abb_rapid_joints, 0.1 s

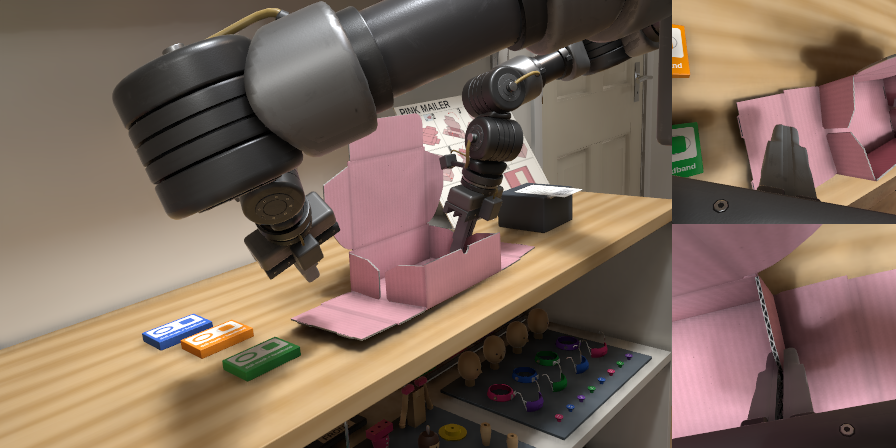R joints 77 18 -101 90 -63 -30 -26, 573 -106 33, 34 7 -94, 7 -100 -5, 2. L joints 58 57 -74 104 -42 -7 -71, 557 259 101, 39 -54 -75, -35 -84 42, 0. Torso joints 795. Base. Camera -101 793 384, 72 -65 -25, -68 -72 -9
T_ROB_R: MoveAbsJ [76.7,18.1,-101.2,90.4,-63.1,-30.2,-26.0], vmax, fine, tool0;
T_ROB_R: g_MoveTo 2.3;
T_ROB_L: MoveAbsJ [58.3,57.4,-73.7,104.4,-42.0,-7.2,-70.8], vmax, fine, tool0;
T_ROB_L: g_MoveTo 0.0;
Set_torso [794.7];
Set_base [0.0,0.0,0.0];

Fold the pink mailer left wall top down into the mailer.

T_ROB_R: MoveAbsJ [75.9,19.5,-99.9,89.3,-60.6,-29.2,-26.0], vmax, fine, tool0;
T_ROB_R: g_MoveTo 1.2;
T_ROB_L: MoveAbsJ [62.6,54.9,-74.4,98.7,-51.0,-7.0,-63.3], vmax, fine, tool0;
T_ROB_L: g_MoveTo 0.4;
Set_base [0.1,0.0,0.0];
